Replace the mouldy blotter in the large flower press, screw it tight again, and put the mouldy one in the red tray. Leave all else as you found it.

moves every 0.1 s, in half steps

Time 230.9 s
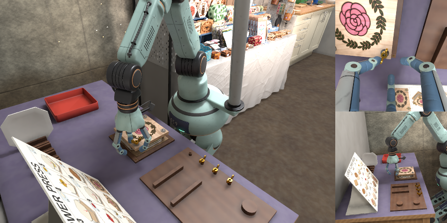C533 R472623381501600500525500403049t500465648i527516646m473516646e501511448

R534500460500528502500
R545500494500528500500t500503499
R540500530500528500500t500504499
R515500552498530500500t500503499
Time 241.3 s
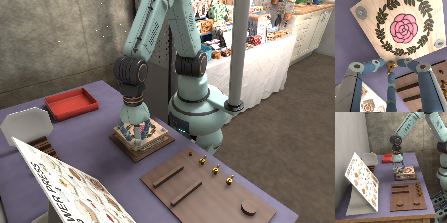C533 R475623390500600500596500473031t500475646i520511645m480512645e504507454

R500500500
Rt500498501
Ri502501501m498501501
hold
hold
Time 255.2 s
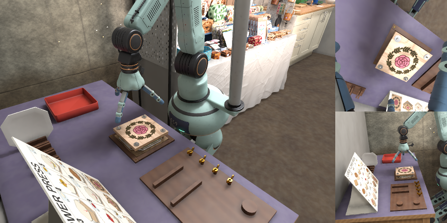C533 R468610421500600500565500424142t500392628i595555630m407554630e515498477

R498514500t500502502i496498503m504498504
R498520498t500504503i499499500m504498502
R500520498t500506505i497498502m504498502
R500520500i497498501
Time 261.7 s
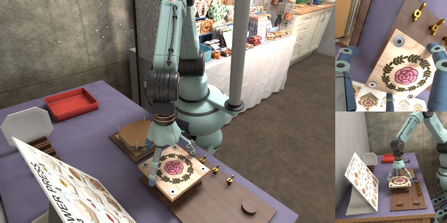C533 R500624366503600497565496424142t500416643i580541641m419541640e508512441

R506538487
R501538496
R500528502
R500518502
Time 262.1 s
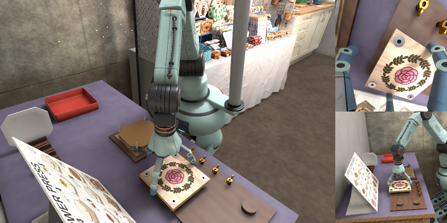C533 R500632365503600497565496424142t500416643i580541641m419541640e508516436

hold
hold
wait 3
R500500500
hold
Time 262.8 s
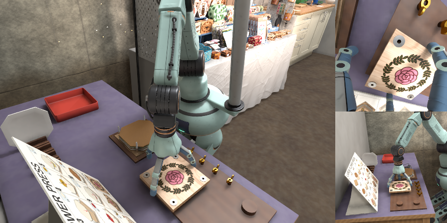C533 R500632365503600497565496424142t500416643i580541641m419541640e508516436

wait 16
R500500500
Rt500499500i488496505m512496505
R500500502t500496498i492499503m508499503
Rt500491496i500503499m501503500
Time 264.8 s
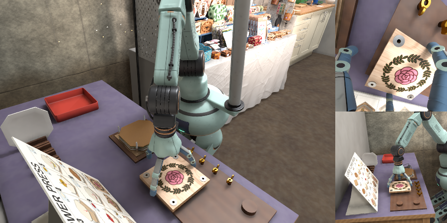C533 R500632365503600497565496424142t500415643i581540641m419541640e508516436

R498500502t500488494i504506496m496506497
R498498502i505507495m496506496
R497496504i504507496m497506496
R497492504t500498499i502504498m499504498
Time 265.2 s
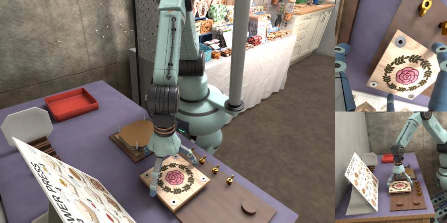C533 R500632365503600497565496424142t500403637i585547636m415547637e508516436

R498480502i500502500m500502500
R500466502
R498452512500510500500
R492448527500524500500
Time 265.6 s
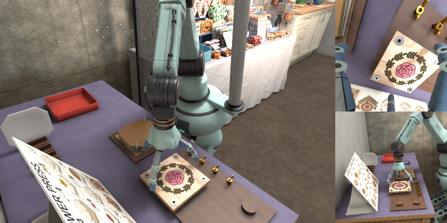C533 R499625367503600496562495422142t500402636i585549636m415549636e508513440

R484460556502548500500
R477478584502570500500
R472488607502590500500
R468490621504604501500
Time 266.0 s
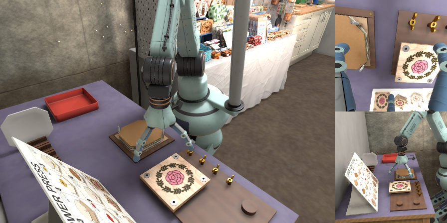C533 R495619383501600496518496402142t500402636i585549636m415549636e509505455

R465490628504608499500
R465490624504606499500
R471492609504592499500
R476494590504578499500
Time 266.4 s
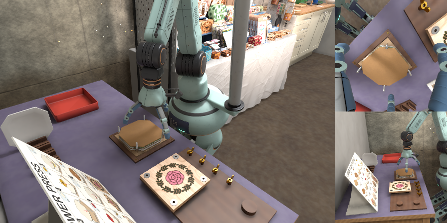C533 R488617409500600498445498417142t500402636i585549636m415549636e514499474

R484496562504554499500
R489498535502532500500
R494500515502514500500
hold
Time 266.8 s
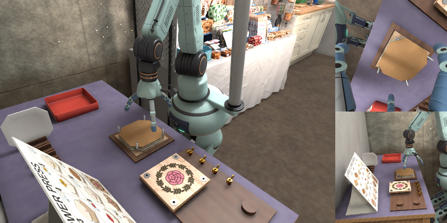C533 R485616419500600499424500435142t500402636i585549636m415549636e516498479

R500500500
hold
hold
R500514500
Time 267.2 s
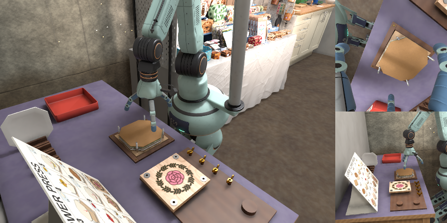C533 R485616419500600500424500435142t500402636i585549636m415549636e516498479

R502530500
R502552498
R504564501
R502556500
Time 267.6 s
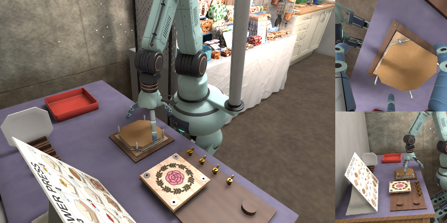C533 R486628419500600500424500435142t500402637i585549636m415549636e512500472

R502536500t500507505i493496505m506496505
R500516500t500513509i488493509m512493509
R498504500t500506504i493496505m506496505
R496500497t500503501i495497503m506497503
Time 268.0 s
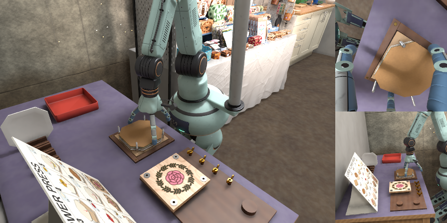C533 R485631419500600500424500435142t500411643i580545641m420545641e510501469

Rt500500499i494497502m506498502
R498500498
Rm505498502
R498496498
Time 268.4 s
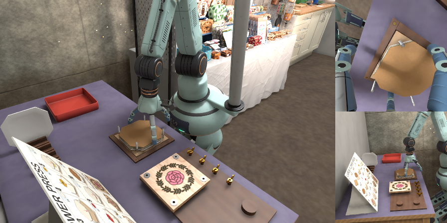C533 R485631418500600500424500435142t500412642i579544641m421544641e510501468

R500488500
R500480500
R500474500
R500466500
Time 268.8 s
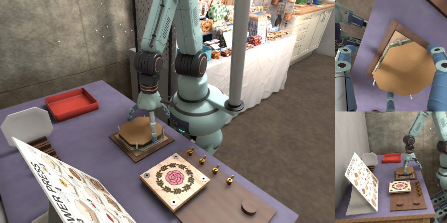C533 R485626418500600500424500435142t500412642i579543641m421544641e512500471

R500458502
R500460502
R500470500
R500486498
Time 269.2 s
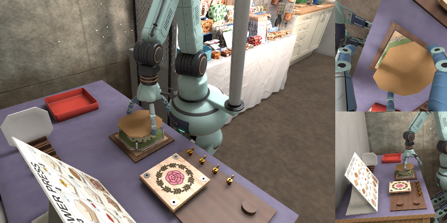C533 R485619418500600500424500435142t500412642i579543641m420544641e515498477

R500496500
hold
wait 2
R503494496
R505488493500502500500
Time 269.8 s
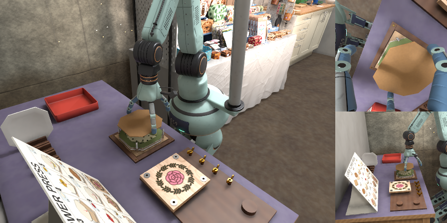C533 R485618418500600500424500435142t500412642i579543641m421544641e515498477

R513488480
R523494463500504502500
R534500444500506502500
R544500429500506502500
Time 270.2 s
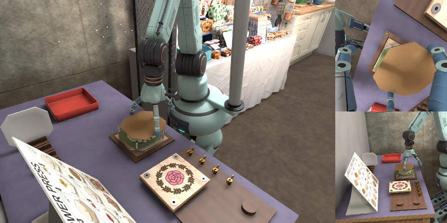C533 R490617411499600500422499438142t500412642i579543641m420544641e514499475

R556500415498508500500
R563500404498510500500
R566500396498510502500
R569500392498510502500
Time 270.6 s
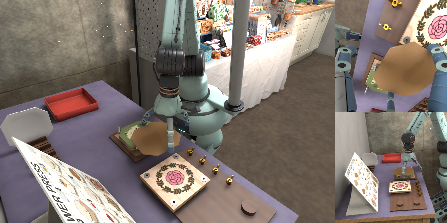C533 R503617390498600500418498443142t500412642i579543641m421544641e512502461

R569498392498510502500
R569498394498510500500
R569500394498510500500
R567500394498512502500
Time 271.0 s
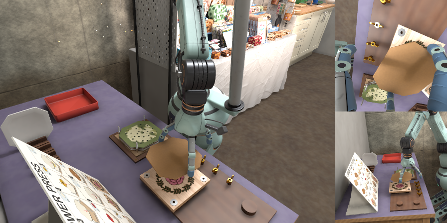C533 R516616370497600500414497449142t500412642i579543641m421544641e516510443

R569500392498512502500
R569500392496510501500
R567500394496510501500
R566500396498510502500
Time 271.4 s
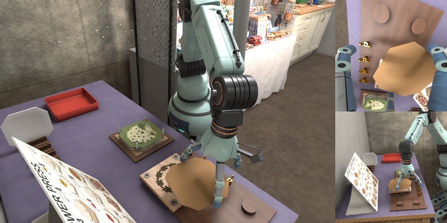C533 R531617347495600500410495456142t500412642i579543641m421544641e524522425

R559500405498508500500
R554502414498508500500
R541512433498506500500
R531526452498504502500
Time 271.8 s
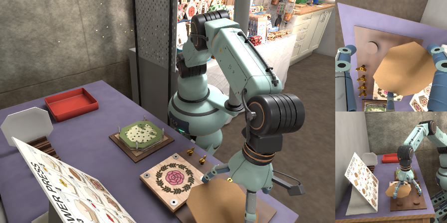C533 R544617328494600500408495462142t500412642i579543641m421544641e532538411

R516546472
R508560487
R503556494
R500546498
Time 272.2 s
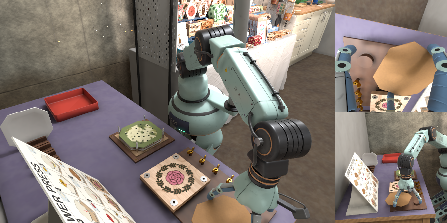C533 R547629322493600500407494464142t500412642i579543641m421544641e535546406

R498532500
R498518500
R500508500
hold
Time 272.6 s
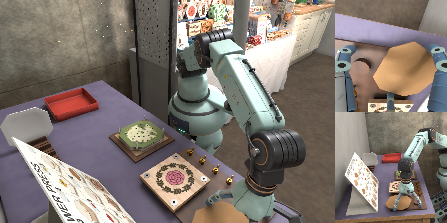C533 R547634322494600499407494464142t500412642i579543641m421544641e534548405

hold
hold
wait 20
R500502500500502500500
hold
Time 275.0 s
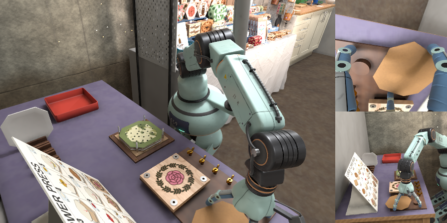C533 R547634322494600499407494464142t500412642i579543641m421544641e534548405

R500502502t500498499i498501501m503501501
R502500502t500493496i502504498m498503498
Rt500491495i505505496m495505496
R504498501t500493495i505505495m495505495
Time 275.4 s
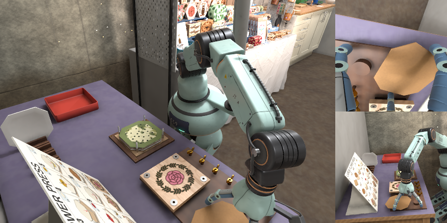C533 R547634323494600499407494464142t500405638i582547639m418547639e535547405

R504498501t500496497
R504494501i502501498m498501498
R502484500
R500472500
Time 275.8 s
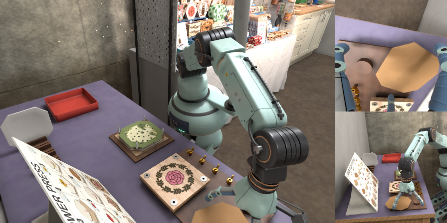C533 R548631323494600499407494464142t500402636i585549636m415549636e535547406

R500460502
R500454502
R500462500
R500474500
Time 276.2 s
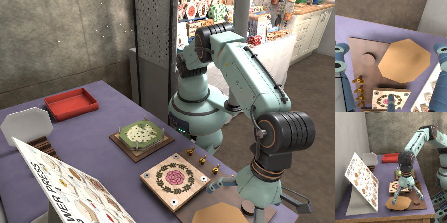C533 R548623323494600499407494464142t500402636i585549636m415549636e535544407

R502488500
hold
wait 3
Rt500502502i498499502m502499502
Rt500507506i494496506m506497506
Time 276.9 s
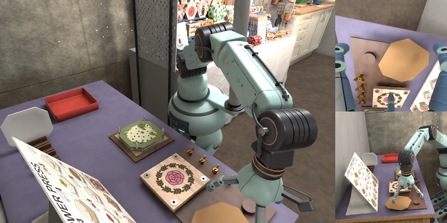C533 R548622323494600499407494464142t500402637i584549636m415549636e535544407

Rt500513509i489494509m511494509
Rt500514508i488493509m512493509
hold
hold
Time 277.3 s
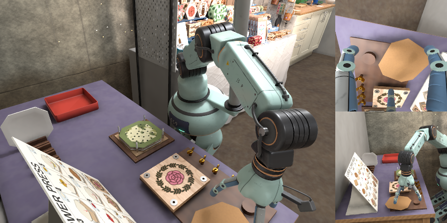C533 R548622323494600499407494464142t500417646i573542645m427542645e535544407

hold
hold
R493498509500494500500t500505500i494497500m506497500
R483496520500488500500t500512500i489494500m511494500
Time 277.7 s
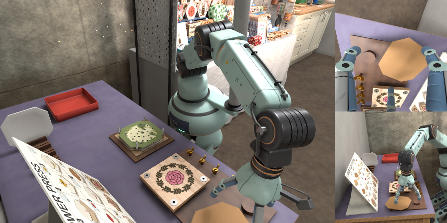C533 R548622323494600499407494463142t500419646i570540647m430540647e534543408

R467494538500478502500i490494500
R454492556497470504500t500509500i491495500m509495500
R444490571497462504500t500506500i491494500m509495500
R437488578497458504500t500506500i491494500m510494500
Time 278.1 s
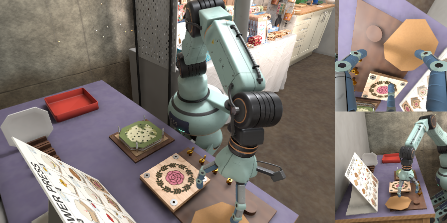C533 R537620336492600495420491441114t500433647i556532647m444532647e528529418

R437488580497456504500t500506500i491495500m509494500
R435488582497454504500t500507500i490495500m510494500
R435490582497456504500t500507500i490495500m510494500
R437490580497456504500t500508500i490494500m510495500
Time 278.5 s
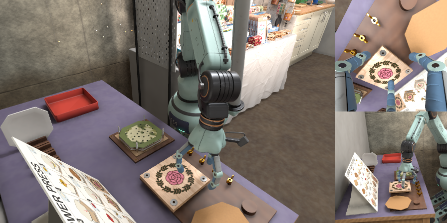C533 R523618354492599489444486418091t500442647i544526647m456525647e519514435

R435490580497456504500t500508500i490494500m510494500
R435490580498456502500t500508500i490494500m510494500
R435490580498456502500t500508500i496497500m504498500
R437488580498456502500t500509500i495497500m505497500
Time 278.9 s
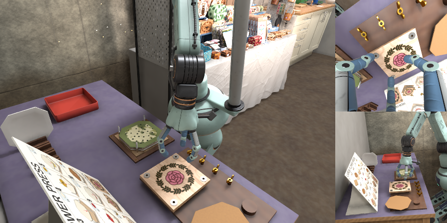C533 R509615371495599483474483405071t500452647i535520647m465520647e514505452

R437488580498456502500t500512500
R437490578496456501500t500503499i493496498m507496498
R435490580496454501500t500513497i481489494m519489494
R435490580498454502500t500504500i495497499m505497499
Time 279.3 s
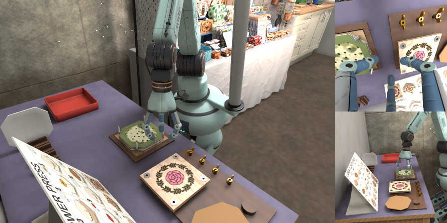C533 R495613388501598479507479403045t500463645i524514644m476514644e512500468

R435488580498454500500t500514497i488493496m512493496
R435490578496456499500t500498502i510506503m490506503
R435490578496456499500
R435490580498454500500
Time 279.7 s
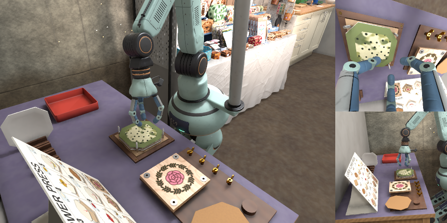C533 R481610405509597477538475411053t500464647i529517646m471517646e515498477

R437492576498454498500t500497500
R440498571498458498500
R450516556500466498500i501501500m499501500
R467532538500476500500
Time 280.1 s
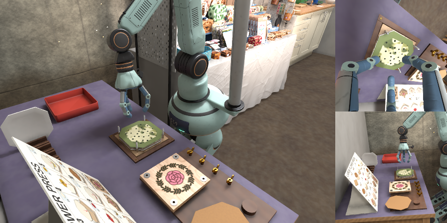C533 R469612419518596478560472425058t500462646i532518647m468518647e515499476

R483536520
R493530509502496500500
R498516502502498500500
hold
